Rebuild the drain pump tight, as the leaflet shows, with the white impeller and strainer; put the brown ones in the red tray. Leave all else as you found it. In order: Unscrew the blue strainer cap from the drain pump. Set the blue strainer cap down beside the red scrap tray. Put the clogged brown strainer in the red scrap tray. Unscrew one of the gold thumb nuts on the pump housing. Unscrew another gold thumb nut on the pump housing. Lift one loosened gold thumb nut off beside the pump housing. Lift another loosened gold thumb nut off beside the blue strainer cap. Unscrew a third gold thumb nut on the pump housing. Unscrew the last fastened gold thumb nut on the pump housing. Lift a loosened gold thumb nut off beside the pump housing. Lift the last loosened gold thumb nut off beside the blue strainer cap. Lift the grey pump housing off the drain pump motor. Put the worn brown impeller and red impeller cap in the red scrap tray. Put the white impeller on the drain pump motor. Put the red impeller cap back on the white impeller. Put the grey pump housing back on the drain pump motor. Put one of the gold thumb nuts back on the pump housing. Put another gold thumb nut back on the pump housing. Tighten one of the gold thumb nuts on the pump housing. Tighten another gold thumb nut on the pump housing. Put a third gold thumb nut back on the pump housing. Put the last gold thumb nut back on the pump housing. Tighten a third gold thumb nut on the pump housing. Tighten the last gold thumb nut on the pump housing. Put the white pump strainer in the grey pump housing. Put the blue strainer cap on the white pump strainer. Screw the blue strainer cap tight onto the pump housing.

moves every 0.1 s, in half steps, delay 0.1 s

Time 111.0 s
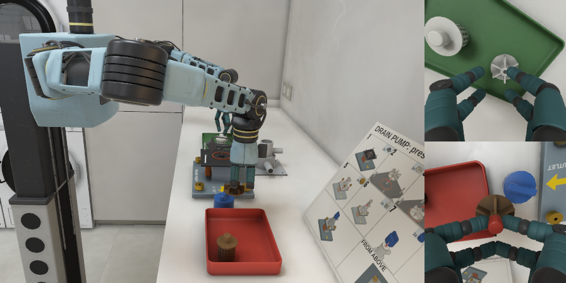C520 R524599425500600501510499599011t519487609i519514609m481504606r481496606e470522374 L521605577500600500450500586028t518523631i519478631m481478631r481522631e450530599

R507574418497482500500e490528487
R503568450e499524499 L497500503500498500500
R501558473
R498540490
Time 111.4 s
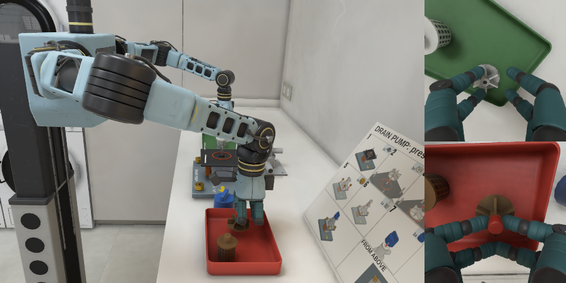C520 R525612409499600500498500600011t519487609i519514609m481504606r481496606e466527370 L519607581500600500447499585028t518523631i519478631m481478631r481522631e448530600

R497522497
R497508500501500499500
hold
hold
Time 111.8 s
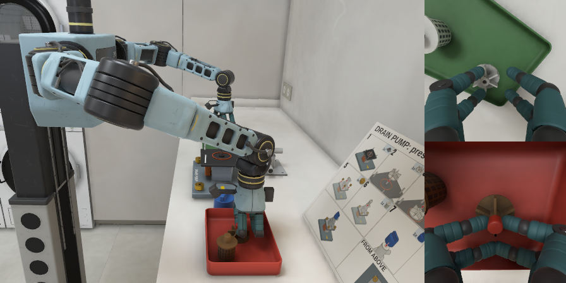C520 R525617408500600500498500600011t519487609i519514609m481504606r481496606e467528371 L519607581500600500447500585028t518523631i519478631m481478631r481522631e447531600

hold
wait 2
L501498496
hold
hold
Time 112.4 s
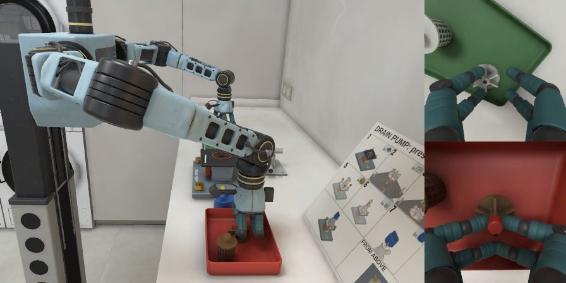C520 R525617408500600500498500600011t519487609i519514609m481504606r481496606e467528371 L519607581500600500447500585028t518523631i519478631m481478631r481522631e448531600

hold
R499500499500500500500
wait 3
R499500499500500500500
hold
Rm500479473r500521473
